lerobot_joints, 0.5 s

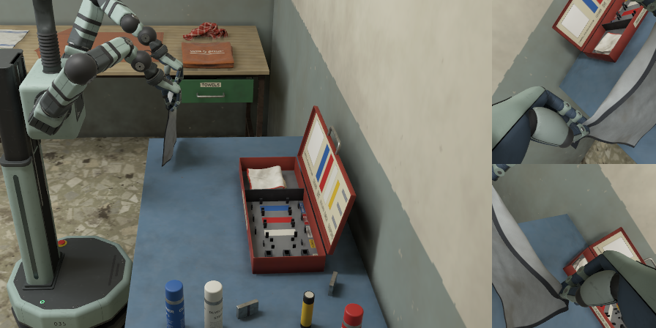R joints 147 31 67 114 66 -12 -15, 469 -102 256, -1 1 -100, 99 17 -1, 0, tips 13 33 105, 17 40 105, 3 43 106, -11 38 102. L joints 161 21 47 116 44 -16 -8, 470 92 257, 1 -1 -100, -98 18 -1, 0, tips 13 -30 105, 18 -42 105, 3 -40 105, -11 -39 103. Torso joints 661. Base. Camera 587 -1940 1132, 7 85 -52, 100 -6 3
{"right_j1.pos": 146.8, "right_j2.pos": 31.2, "right_j3.pos": 66.9, "right_j4.pos": 114.4, "right_j5.pos": 65.5, "right_j6.pos": -12.1, "right_j7.pos": -15.0, "right_grip.pos": 0, "right_thumb_x.pos": 13.1, "right_thumb_y.pos": 32.5, "right_thumb_z.pos": 105.5, "right_index_x.pos": 17.4, "right_index_y.pos": 40.2, "right_index_z.pos": 104.9, "right_middle_x.pos": 2.9, "right_middle_y.pos": 42.9, "right_middle_z.pos": 106.0, "right_ring_x.pos": -10.8, "right_ring_y.pos": 37.9, "right_ring_z.pos": 102.1, "left_j1.pos": 160.5, "left_j2.pos": 21.0, "left_j3.pos": 47.3, "left_j4.pos": 115.9, "left_j5.pos": 44.5, "left_j6.pos": -16.3, "left_j7.pos": -7.5, "left_grip.pos": 0, "left_thumb_x.pos": 12.8, "left_thumb_y.pos": -30.4, "left_thumb_z.pos": 104.6, "left_index_x.pos": 17.6, "left_index_y.pos": -41.6, "left_index_z.pos": 105.3, "left_middle_x.pos": 3.3, "left_middle_y.pos": -40.4, "left_middle_z.pos": 105.0, "left_ring_x.pos": -10.5, "left_ring_y.pos": -38.6, "left_ring_z.pos": 102.7, "t1.pos": 661.1, "forward.pos": 0.0, "left.pos": 0.0, "turn_left.pos": 0.0}

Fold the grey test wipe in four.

{"right_j1.pos": 146.8, "right_j2.pos": 31.4, "right_j3.pos": 66.9, "right_j4.pos": 114.4, "right_j5.pos": 65.5, "right_j6.pos": -12.1, "right_j7.pos": -15.0, "right_grip.pos": 0, "right_thumb_x.pos": 16.2, "right_thumb_y.pos": 61.3, "right_thumb_z.pos": 91.8, "right_index_x.pos": 15.9, "right_index_y.pos": 25.2, "right_index_z.pos": 97.8, "right_middle_x.pos": 4.0, "right_middle_y.pos": 33.6, "right_middle_z.pos": 101.2, "right_ring_x.pos": -10.8, "right_ring_y.pos": 37.8, "right_ring_z.pos": 102.0, "left_j1.pos": 160.5, "left_j2.pos": 20.8, "left_j3.pos": 47.4, "left_j4.pos": 115.8, "left_j5.pos": 44.5, "left_j6.pos": -16.3, "left_j7.pos": -7.4, "left_grip.pos": 0, "left_thumb_x.pos": 15.7, "left_thumb_y.pos": -55.2, "left_thumb_z.pos": 93.6, "left_index_x.pos": 16.0, "left_index_y.pos": -26.9, "left_index_z.pos": 98.4, "left_middle_x.pos": 4.0, "left_middle_y.pos": -34.1, "left_middle_z.pos": 101.4, "left_ring_x.pos": -10.4, "left_ring_y.pos": -38.0, "left_ring_z.pos": 102.4, "t1.pos": 661.1, "forward.pos": 0.0, "left.pos": 22.5, "turn_left.pos": -0.1}
